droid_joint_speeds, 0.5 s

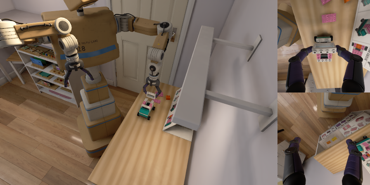R joints 115 15 -88 123 -84 24 109, 284 -122 1081, 0 0 -100, 0 100 0, 126, tips 0 -74 146, 0 74 147. L joints 97 37 -112 94 -71 3 4, 411 302 919, 1 0 -100, 79 61 1, 57, tips 0 38 146, 0 -35 146. Torso joints 557. Base. Camera 1023 -150 1660, -62 36 -70, 46 89 5

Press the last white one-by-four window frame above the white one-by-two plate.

[0.00, 0.00, 0.00, 0.00, 0.00, 0.00, 0.00, 0.00, 0.000, 0.000, 0.000, 0.000, 0.000, 0.000, -0.12, -0.03, -0.02, -0.08, 0.09, -0.05, -0.05, 0.66, 0.000, 0.000, 0.000, 0.000, 0.000, 0.000, 0.000, 0.000, 0.000, 0.000]
